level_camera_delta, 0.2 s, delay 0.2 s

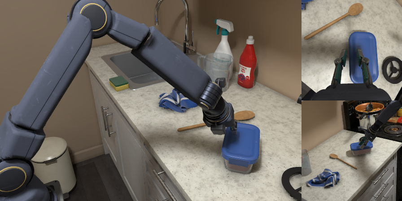R 191 476 647, 36 79 49, 92 -20 -35, 29. Camera 564, -3 49 87, 100 6 0

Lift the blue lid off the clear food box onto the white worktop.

R500507500
